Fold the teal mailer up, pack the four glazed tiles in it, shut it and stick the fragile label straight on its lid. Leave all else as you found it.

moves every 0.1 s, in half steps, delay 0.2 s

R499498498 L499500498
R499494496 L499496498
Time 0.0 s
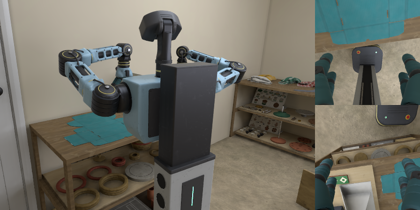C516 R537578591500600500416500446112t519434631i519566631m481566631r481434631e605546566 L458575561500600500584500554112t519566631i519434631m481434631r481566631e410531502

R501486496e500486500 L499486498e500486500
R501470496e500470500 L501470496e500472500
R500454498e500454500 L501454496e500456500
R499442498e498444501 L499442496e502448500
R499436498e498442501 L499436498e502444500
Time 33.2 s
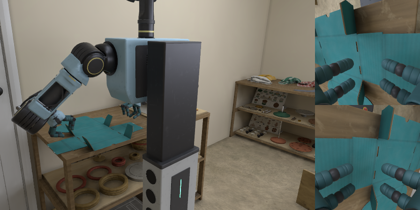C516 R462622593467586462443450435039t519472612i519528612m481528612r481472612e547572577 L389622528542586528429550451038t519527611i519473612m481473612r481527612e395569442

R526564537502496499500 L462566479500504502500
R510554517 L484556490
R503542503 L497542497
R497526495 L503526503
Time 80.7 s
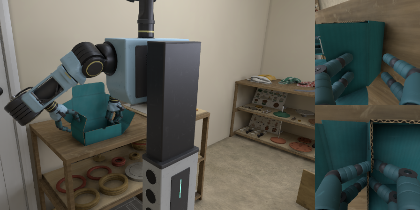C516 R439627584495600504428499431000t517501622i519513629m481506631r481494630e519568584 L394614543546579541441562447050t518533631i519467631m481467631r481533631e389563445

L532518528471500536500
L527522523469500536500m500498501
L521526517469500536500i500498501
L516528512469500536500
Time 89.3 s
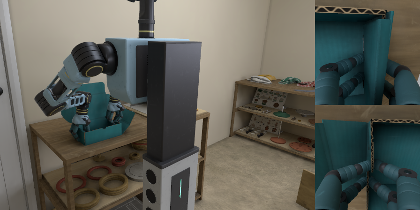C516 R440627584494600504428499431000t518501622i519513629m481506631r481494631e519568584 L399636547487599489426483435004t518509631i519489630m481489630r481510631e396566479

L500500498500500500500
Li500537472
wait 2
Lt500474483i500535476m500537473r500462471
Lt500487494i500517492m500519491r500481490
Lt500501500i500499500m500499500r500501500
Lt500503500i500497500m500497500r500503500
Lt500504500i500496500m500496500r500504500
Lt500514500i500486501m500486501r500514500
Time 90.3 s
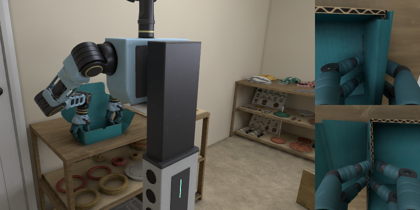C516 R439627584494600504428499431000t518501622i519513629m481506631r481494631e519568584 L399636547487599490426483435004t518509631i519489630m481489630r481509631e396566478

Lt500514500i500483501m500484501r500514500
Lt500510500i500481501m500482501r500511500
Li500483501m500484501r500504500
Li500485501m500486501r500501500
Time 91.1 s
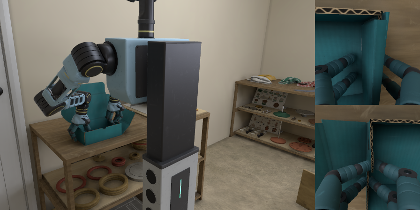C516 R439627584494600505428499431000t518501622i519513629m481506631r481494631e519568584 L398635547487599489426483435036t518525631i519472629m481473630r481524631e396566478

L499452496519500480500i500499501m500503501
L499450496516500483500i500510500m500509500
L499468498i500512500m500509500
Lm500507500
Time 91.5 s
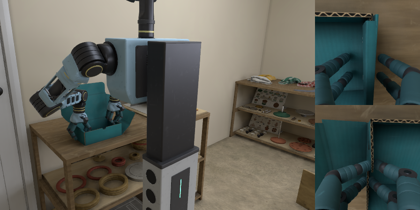C516 R440627584494600504428499431000t518501622i519513629m481506631r481494631e519568584 L398632547496600497425494434045t518525631i519463631m481466631r481524631e393565473

hold
hold
L502466499
L500434498
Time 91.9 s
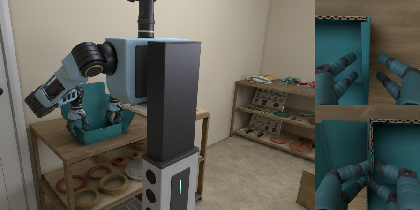C516 R439627584494600504428499431000t518501622i519513629m481506631r481494631e519568584 L398628547500600501425500434034t518525631i519474632m481475631r481524631e392565470

Ri501469482m501464473r501536473 L494426492
L487442487
L478468478
L477490476
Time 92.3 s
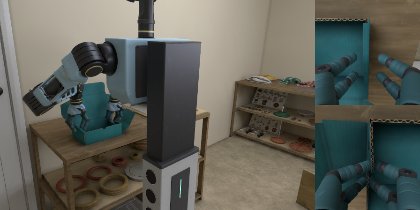C516 R439627584494600504428499431000t518501622i519513629m481506631r481494631e519568584 L398621547500600501425500434034t518525631i519475631m481475631r481524631e390563470

L482512481
L490524489
L497526497
L500524498
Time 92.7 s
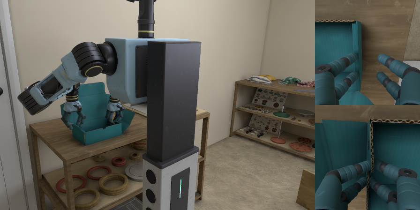C516 R439627584494600504428499431000t518501622i519513629m481506631r481494631e519568584 L394616543500600501425500434034t518525631i519475631m481476631r481524631e388561466

hold
hold
Lm500498501
hold
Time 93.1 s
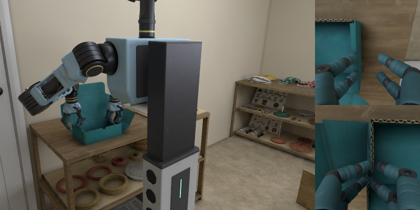C516 R440627584494600505428499431000t518501622i519513629m481506631r481494631e519568584 L394618543501600502425502434032t518525631i519477630m481477630r481524631e388561466

Lm500497501
R498500500500500500500 Li500498502
Lm500497502
hold
Lm500497502
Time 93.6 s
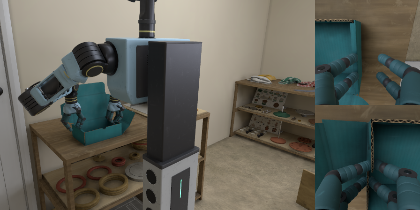C516 R440627584494600504428499431000t518501622i519513629m481506631r481494631e519568584 L394618543501600502425502434032t518525631i519476630m481477630r481524631e388562466

Rt500517486i501473486m501468478r501532478 Lm500496502
Rt500508495i500488496m501485493r501515493 Li500497502
R500500498t500499500i500501500m500501500r500499500
R500502498500500498500t500497500i500503500m500503500r500497500 Lm500496502
Rt500496500i500505500m500504499r500496499 Li500497502
Rt500481505i500516501m500520499r500480499 Lm500496502
Rt500469507i500522501m500526499r500472499 Lm500495502
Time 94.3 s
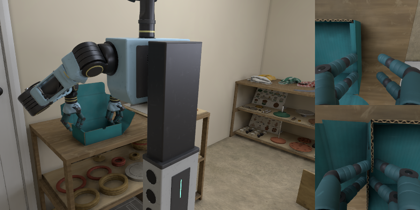C516 R440627584494600504428499431001t518498623i519516629m481509631r481491631e519568584 L394618543501600502425502434032t518525631i519476631m481476631r481524631e388562466

Rt500473506i500515501m500521500r500479500 Li500497503
Rt500485503i500506501r500489500
hold
R498498500m500501500
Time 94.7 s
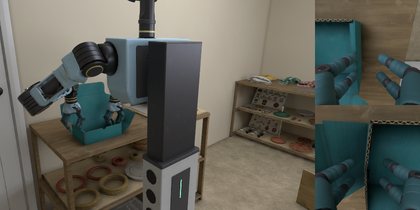C516 R440627584495600504428499431048t518470630i519534631m481531631r481468631e519568584 L394618543502600502425503434033t518525631i519476631m481476631r481524631e388562466

R498482500
R500458502 Li500497502
R513430513 Lm500495501
R531410526497502497500t500499500 Li500497501
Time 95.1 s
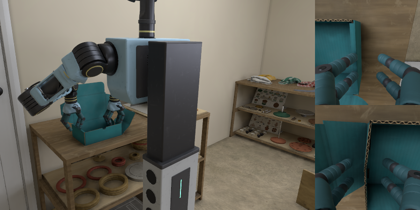C516 R440626584495600505428499431049t518468631i519533631m481533631r481467631e519568584 L394618543502600502425503434033t518525631i519475632m481476632r481524631e388561466

R555412546493504496500
R575428565489506495500
R592452579485506501500
R601472586482504508500 L500520498
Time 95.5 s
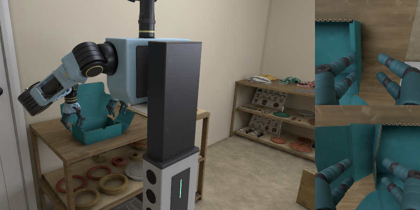C516 R446611589495600502427498432050t518467631i519533631m481533631r481467631e523564588 L394618543502600502425503434033t518525631i519475631m481475631r481524631e388561466

R604492590475502517500 Li500498502
R602508590474500525500
R583534575470500532500 Lm500495501
R557560553467500535500
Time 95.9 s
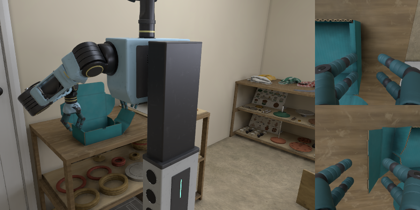C516 R463607603489599491426485435050t518467631i519533631m481533631r481467631e540558592 L394618543502600502425503434033t518525631i519475631m481476631r481524631e388562466

R527580525469502534500
R503586505475502529500
R481570483479502526500
R466548469480500524500
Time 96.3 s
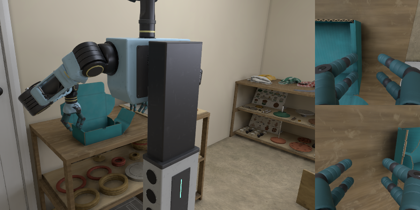C516 R472617612469591472432459440050t518467631i519533631m481533631r481467631e553556589 L394618543502600502425502434032t518525631i519476631m481475631r481524631e388562466

R456518461482500523500
R454496460483500521500 Li500496502
R452478458486500517500
R449472457488500516500
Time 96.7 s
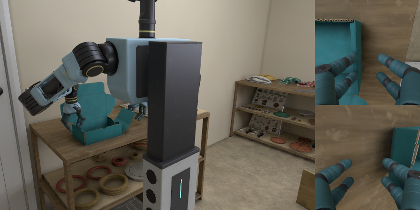C516 R466624607457582462439442446050t518467631i519533631m481533631r481467631e551562585 L394618543502600502425502434032t518525631i519476631m481475631r481524631e388562466

R444466452491500510500
R441462447
R437462444
R435470444 Li500496502
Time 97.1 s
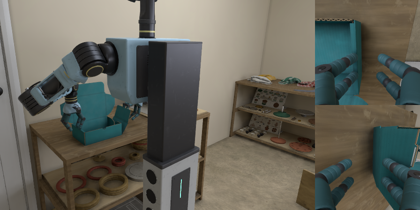C516 R457619599450575457444434450050t518467631i519533631m481533631r481467631e549565584 L394618543502600502425502434032t518525631i519476631m481475631r481524631e388562466

R437480446505500495500
R442492449511500486500i500501500 Li500495502
R449500455520500478500
R454508460525500471500
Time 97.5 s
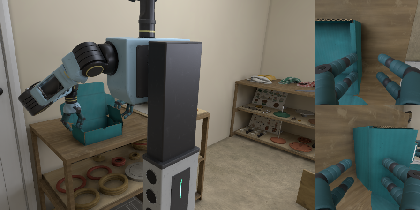C516 R447614589451576457443435450049t518467631i519532631m481533631r481467631e545567584 L394618543502600502425502434032t518525631i519476631m481475631r481524631e388562466

R461514466528500468500
R464518471531500466500i500502500 Lm500501500
R471522475531500464500i500503500 Lm500503500
R478526480531500464500 Li500494503m500504499
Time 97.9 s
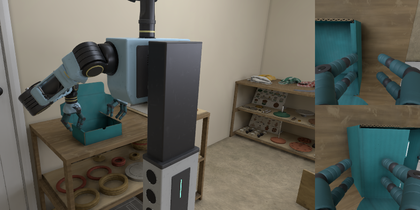C516 R440616583465589469433454442048t518467631i519531631m481532631r481467631e535567585 L394618543502600501425502434032t518525631i519477630m481472632r481524631e388562466

R483530486531502464500i500503500
R488532489533500465500 Li500493503
R492542492530500468500i500500501
R495550497525500473500i500499500
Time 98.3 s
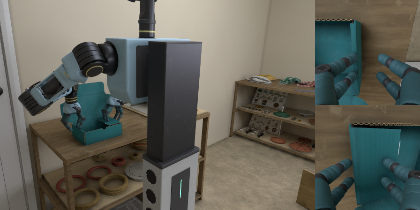C516 R436620581482597484427476436051t518467631i519534631m481532631r481467631e522567585 L394618543502600501425502434032t518525631i519477630m481474631r481524631e388562466

R499544498517500481500
Rt500501501m500501501r500501500
hold
R500504500m500501501
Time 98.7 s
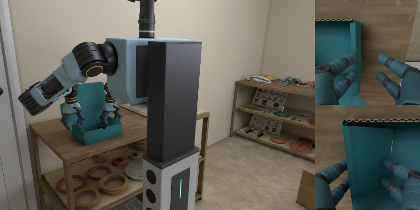C516 R436628580499600500425499434051t518466631i519533631m481533631r481466631e512567582 L394618543502600501425502434032t518525631i519476630m481475631r481524631e388562466

Li500493504
R500504500r500504500
R502510500501500496500t500503499i500496500m500495499 Li500492504
R501516502503500495500t500507499i500491499m500490498r500509499
R503522503506500491500
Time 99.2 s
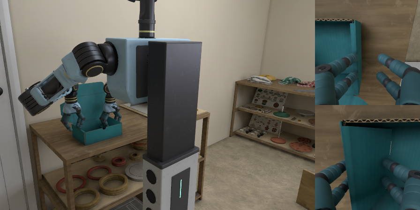C516 R436628580500600501425500434050t518466632i519533631m481534632r481467631e512567582 L394618543502600501425502434032t518525631i519476631m481475631r481524631e388562466

R503524503508500492500t500505499r500508499
R505522503506500491500t500505499i500494499m500494499r500508499
R505520503505500495500t500509499i500491499m500491499r500512498
R505516505500500498500t500509498i500491498m500491498r500513497
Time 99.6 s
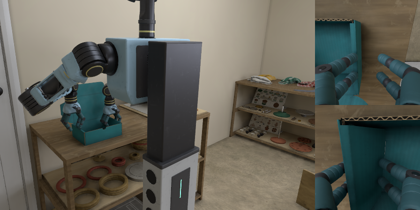C516 R436631581505600504425506434038t518471631i519526630m481526630r481472631e510567581 L394618543502600501425503434032t518525631i519476631m481475631r481524631e388561466

R505512505497500503500t500510498i500490498m500490498r500514497
R505508505491500510500t500510498i500490498m500490498r500515496 Li500491503
R507506506486500517500t500509498i500490497m500490498r500514496
R507504506481500520500t500509498i500488497m500489497r500514496
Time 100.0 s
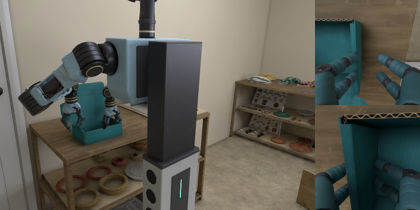C516 R438633582505600505425507435024t518478629i519519629m481519629r481479630e510568581 L394618543502600501425503434032t518525631i519476631m481475631r481524631e388561466

R507504506480500522500i500487496m500487496r500514496
R507504506483500519500t500508498i500485495m500486495r500514496e540500512
R507504506487500513500i500483493m500484494r500514495
R505506505495500505500t500507498i500482492m500482493r500514495
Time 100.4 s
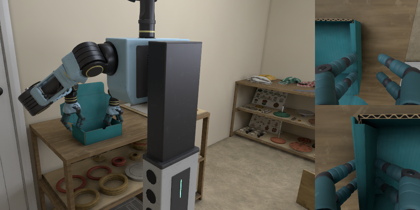C516 R438633582495600496425494434020t518482629i519519630m481519630r481482629e516569582 L394618543502600502425503434032t518525631i519476631m481475631r481524631e388561466

R503506503503500495500t500507498i500481492m500482493r500514495
R502508500512500484500i500482492m500483492r500513495
R499510498518500477500t500506498m500484493r500514495 Li500491502
R495512495520498476500t500511497i500484492m500484493r500518493
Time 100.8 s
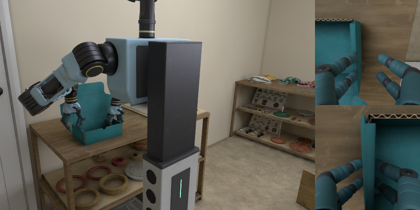C516 R439634583492599494425490435010t518486628i519513628m481513628r481487627e519568583 L394618543502600502425503434032t518525631i519476631m481475631r481524631e388562466

R495514495522498474500i500484492r500519492 Li500490502
R497516497520498476500t500512496i500483492m500484493r500520491
R497518497515500481500t500513495i500482491m500483492r500522489
R499516498509500488500t500514493i500481490m500481489r500523488
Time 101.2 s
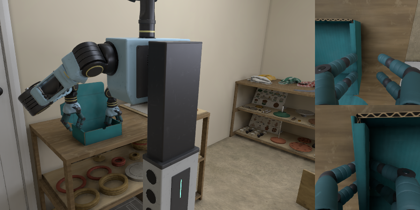C516 R439634583506600506425509435004t518488628i519508626m481508627r481488627e512567582 L394618543502600502425502434033t518525631i519476631m481475631r481524631e388561466

Rt500515493i500480489m500480489r500524487 Li500491503
R500516500m500479488r500526486
Rt500517492i500479488m500479487r500527485
Ri500478487m500478487 Lm500502501
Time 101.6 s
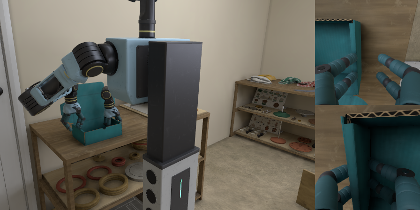C516 R439634583513598512426518435003t518488628i519507626m481507626r481488628e507567580 L394618543502600502425502434033t518525631i519475631m481475631r481524631e388562466

R498502501500500500500t500518491i500477486m500477486r500529483
Rt500519490i500476485m500476485
Ri500475484m500475484r500530481
Rt500520489i500474483m500474483r500531480
R498500500i500473482m500473482r500532479
Rt500521488i500473481m500472481r500533478
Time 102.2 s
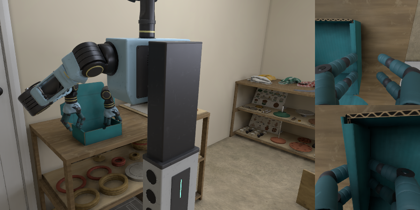C516 R439634583513598512426518436003t518488628i519507626m481507626r481488628e507567580 L394618543502600502425502434033t518525631i519476631m481475631r481524631e388562466

Lm500502500
Rt500523487i500471479m500471479r500534476
Rm500470478r500535476
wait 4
Rt500516492i500479487m500479487r500525486
Rt500504499i500495498m500495498r500506498
Rt500498500i500502500m500502500r500499500
Rt500497500i500504500m500504500r500497500
Rt500494500i500508501m500508501r500494500 Li500490503
Rt500491501i500513503m500513503r500491501
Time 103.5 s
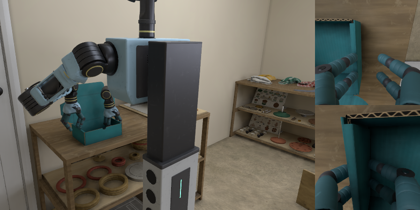C516 R439634583513598512426518436005t518486629i519508627m481508627r481487629e507567580 L394618543502600502425503434033t518525631i519476631m481475631r481524631e388562466

Rt500492502i500513504m500512504r500491502
Rm500509503r500494502 Li500490502
R502500500498500501500 Lm500502499
R502500500492500508500m500503501
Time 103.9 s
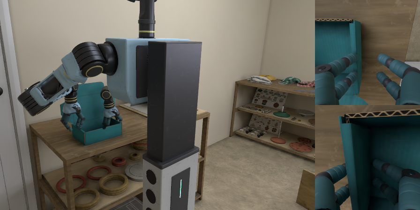C516 R439634583513598512426518435025t518478630i519519629m481519629r481479630e507567580 L394618543502600502425503434033t518525631i519476631m481475631r481524631e388562466

R503492503486500515500
R503470503481500518500
R503454503483500519500i500501500 Lm500503500
R501462502489500514500
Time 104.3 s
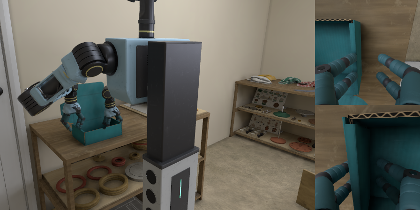C516 R439634583509599508425512435031t518476631i519523631m481524631r481476631e510567581 L394618543502600502425503434033t518525631i519475631m481475631r481524631e388562466

R500480500 Li500490503
hold
hold
hold
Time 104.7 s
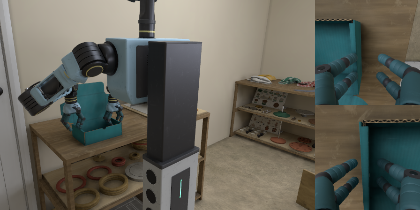C516 R439628583500600501425501434032t518476631i519524631m481524631r481476631e515566584 L394618543502600502425502434033t518525631i519475631m481475631r481524631e388562466

hold
Lm500503501
R500500498
hold
R502500499 Li500490503
Lm500503500
R500500500 Li500490503
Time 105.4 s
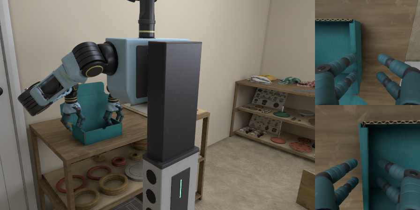C516 R439627583500600501425500434032t518476631i519524631m481524631r481476631e515566584 L394618543502600502425503434033t518525631i519475631m481475631r481524631e388562466

hold
Rt500502500i500499500m500497500r500502500
R500508502493500504500t500504500i500496500m500495500r500505500
R499520504485500513500t500504500m500495500
R499528506485500513500t500504500i500496500m500495500r500505500
R499524504t500504500i500496500m500495500r500505500
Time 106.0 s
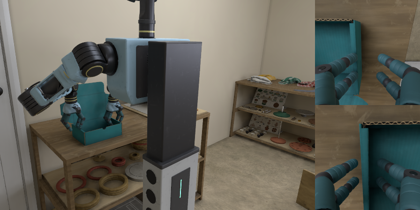C516 R440628583499600500425499434030t518478631i519523631m481522631r481477631e516567584 L394618543502600502425503434033t518525631i519476631m481475631r481524631e388562466

R498520501502500499500t500504500i500496500m500495500r500505500
R496516499511500490500t500504500i500496500m500495500r500504500 Lm500503500
R496514499516500485500t500504500i500496500m500495500r500504500
R497514497517498481500t500504500i500496500m500495500r500504500
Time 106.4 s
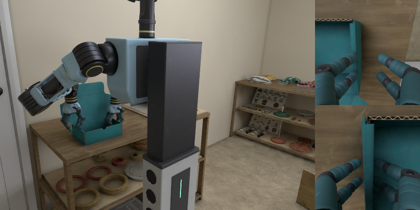C516 R439632583494600494425492435020t518483631i519519631m481516631r481483631e518568583 L394618543502600502425503434033t518525631i519476631m481476631r481524631e388562466

R497514497517500479500t500504500m500495500r500504500
R497516497517500479500t500499500i500496500m500495500r500499500
R497514497516500483500m500499500r500499500
R497510497513500489500i500496501 Li500489503
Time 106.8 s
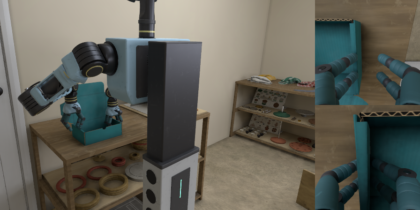C516 R439634583503600502425503434012t518486631i519515631m481512631r481486631e512568582 L394618543502600502425503434033t518525631i519476631m481476631r481524631e388562466

R498506500508500492500i500496501
Ri500496500m500501500
Ri500495500
Ri500498499m500499499r500503499
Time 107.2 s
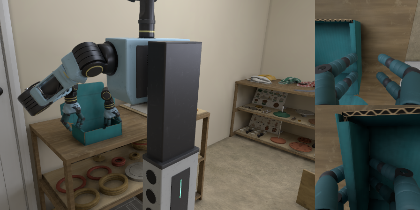C516 R439636583512599510426516435010t518485631i519511631m481510631r481485631e507567580 L394618543502600502425503434033t518525631i519476631m481475631r481524631e388561466

Rt500514494i500481490m500481490r500521490
R500500500t500525487i500467476m500466477r500536477 Lm500504499
Rt500529482i500461467m500461468r500542468 Li500489502
R498498500m500462469
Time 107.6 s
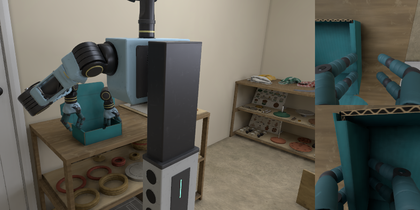C516 R439636583514598511426517435008t518484631i519508631m481509630r481485631e506567579 L394618543502600502425503434033t518525631i519476631m481475631r481524631e388562466

hold
Rt500527484
Rt500515493i500478487m500479487r500524487 Lm500502500
Rt500500499i500501500m500501500r500501500
Rt500498500i500502500m500502500r500498500
Rt500496500i500504500m500504500r500496500
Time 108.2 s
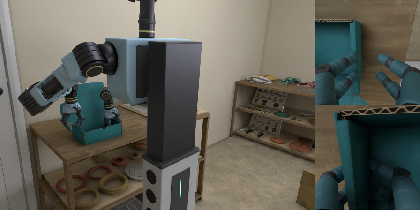C516 R439636583513598511426517435003t518487630i519506630m481506629r481487630e506567579 L394618543502600502425502434033t518525631i519476631m481476631r481524631e388562466

Rt500490500i500515500m500514500r500490499
Rt500488501i500517501m500517501r500489500 Li500489503
Rt500493501i500513501m500513501r500493500
Rt500499501i500509501m500509501
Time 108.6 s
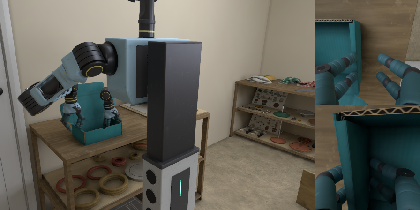C516 R439636583513598511426518435019t518479630i519514630m481514630r481480630e506567579 L394618543502600502425503434033t518525631i519475631m481476631r481524631e388562466

R502500500497500503500i500507501m500507501
R504494501491500510500i500507501m500507501
R503478503484500517500i500507501m500506501
R503454503481500520500i500502501m500501501
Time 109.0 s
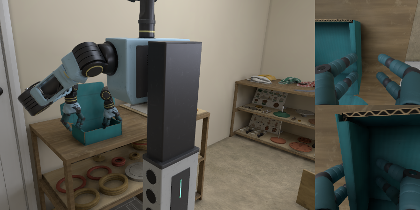C516 R439635583512599510426516435032t518476631i519523631m481524630r481476631e506567580 L394618543502600502425503434033t518525631i519475631m481476631r481524631e388562466

R503450505483500519500i500498500m500498500
R501466502
hold
hold
